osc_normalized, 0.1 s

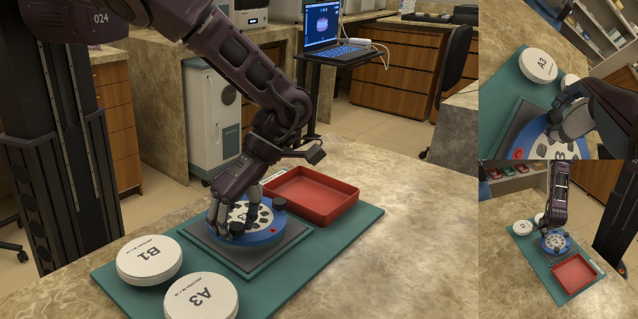R 511 -236 65, 0 0 -100, -57 -82 -1, 28, tips 12 19 105, 20 59 105, 6 59 106, -8 34 56, -18 32 50. Base. Camera 699 -678 427, -34 82 -45, 92 39 0

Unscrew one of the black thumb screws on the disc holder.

[-0.001, 0.002, 0.000, 0.000, 0.000, 0.000, 0.52, 0.000, 0.013, 0.000, 0.000, -0.014, 0.000, 0.000, -0.013, 0.000, 0.000, 0.000, 0.000, 0.000, 0.000, 0.000, 0.000, 0.000, 0.000]
